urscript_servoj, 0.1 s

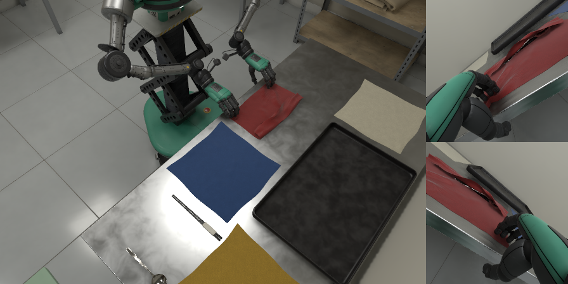R joints 51 49 -94 114 -20 -66 100, 468 -126 -3, 41 0 -91, 91 0 41, 60, tips 15 11 124, 21 85 125, 4 87 125, -12 83 122, -28 84 109. L joints 43 43 -85 111 -20 -67 95, 474 88 -2, 41 -2 -91, -91 -1 -41, 60, tips 15 -12 124, 21 -85 125, 4 -87 125, -13 -83 122, -27 -81 111. Torso joints 290. Base. Camera 1022 -824 1042, -39 42 -82, 73 68 0
servoj([0.8862, 0.8623, -1.6348, 1.9835, -0.3420, -1.1526, 1.7536]) # right
rq_move(95) # right
set_thumb([0.015, 0.011, 0.124]) # right
set_index([0.021, 0.085, 0.125]) # right
set_middle([0.004, 0.087, 0.125]) # right
set_ring([-0.012, 0.083, 0.122]) # right
set_little([-0.028, 0.084, 0.109]) # right
servoj([0.7546, 0.7444, -1.4757, 1.9295, -0.3577, -1.1730, 1.6524]) # left
rq_move(96) # left
set_thumb([0.015, -0.012, 0.124]) # left
set_index([0.021, -0.085, 0.125]) # left
set_middle([0.004, -0.087, 0.125]) # left
set_ring([-0.013, -0.083, 0.122]) # left
set_little([-0.027, -0.081, 0.111]) # left
set_torso([0.290])
set_base([0.000, 0.000, 0.0000])

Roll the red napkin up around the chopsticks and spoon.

servoj([0.8647, 0.8625, -1.6422, 1.9823, -0.4101, -1.1662, 1.7843]) # right
rq_move(111) # right
set_thumb([0.015, 0.012, 0.124]) # right
set_index([0.021, 0.083, 0.125]) # right
set_middle([0.004, 0.085, 0.125]) # right
set_ring([-0.012, 0.081, 0.122]) # right
set_little([-0.027, 0.084, 0.109]) # right
servoj([0.7346, 0.7434, -1.4845, 1.9279, -0.4255, -1.1796, 1.6853]) # left
rq_move(111) # left
set_thumb([0.015, -0.013, 0.124]) # left
set_index([0.021, -0.083, 0.125]) # left
set_middle([0.004, -0.085, 0.125]) # left
set_ring([-0.013, -0.081, 0.122]) # left
set_little([-0.028, -0.087, 0.109]) # left
set_base([0.000, 0.000, 0.0005])
